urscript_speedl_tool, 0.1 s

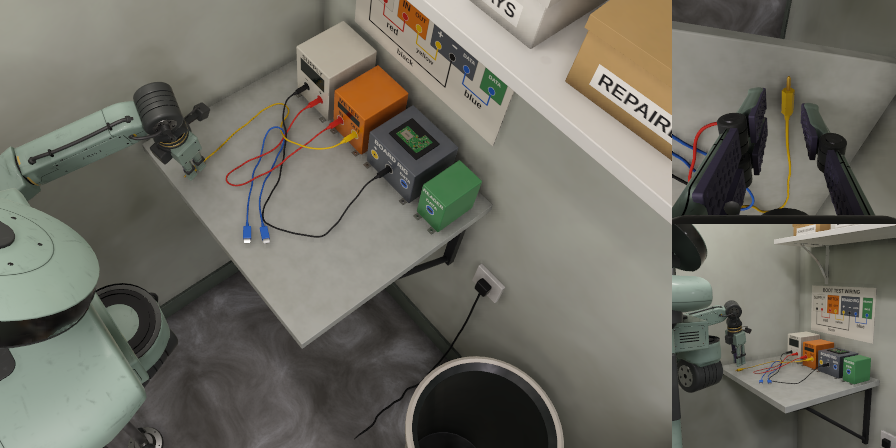R -269 1138 805, 2 97 24, -75 -14 64, 28. Base. Camera 1196, 2 86 50, 100 -3 0

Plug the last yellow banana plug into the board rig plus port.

speedl(in_tool([-0.068, 0.026, 0.074, 0.36, 0.50, 0.00]), a=5)
rq_move(195)
set_base([0.000, 0.000, 0.00])
